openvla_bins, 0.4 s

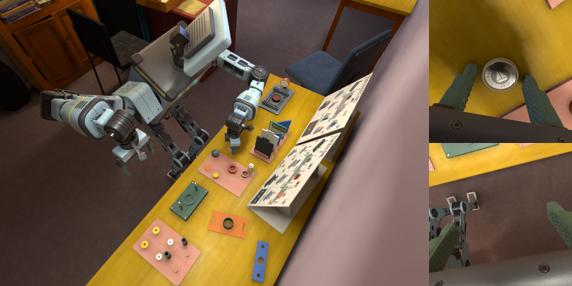R -272 64 902, 1 56 83, -58 68 -45, 110. L 96 22 1304, 1 56 83, 8 83 -56, 58. Base. Camera 1112, -1 -56 -83

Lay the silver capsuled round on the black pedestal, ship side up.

128 128 128 128 128 128 255 128 129 129 128 128 128 133 128 128 128
